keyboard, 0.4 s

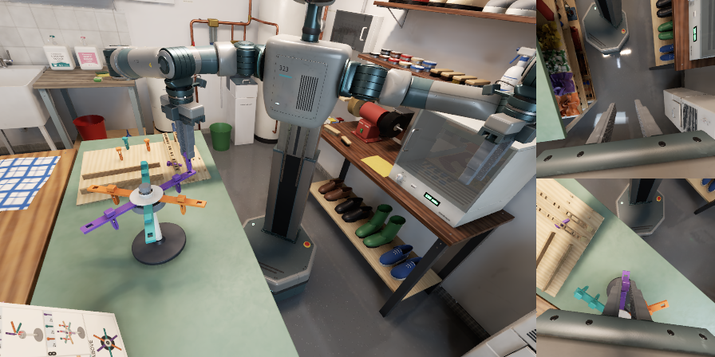R -211 418 649, 0 100 0, 81 0 -58, 17. L 559 323 499, 1 100 1, 92 -1 39, 44. Base. Camera 1595, 6 60 79, 100 -10 0

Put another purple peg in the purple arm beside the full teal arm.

R> f9 l1 x8
